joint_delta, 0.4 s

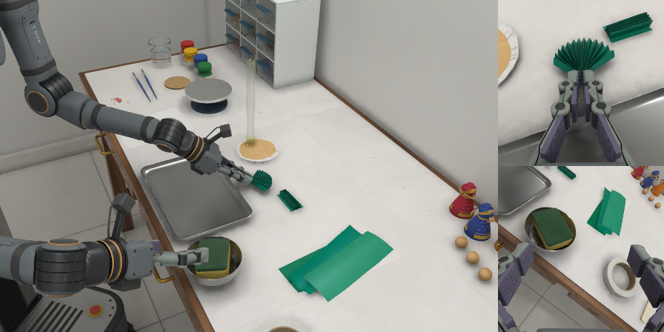R joints 23 13 78 66 -76 88, 623 -128 186, 38 77 -51, 91 -21 36, 106. L joints 3 -2 83 147 43 41, 597 280 31, 69 35 -64, 45 -89 0, 4. Torso joints 760. Camera 919 -650 825, -25 75 -61, 95 32 0

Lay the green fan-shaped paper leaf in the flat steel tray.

L371528604446327515502
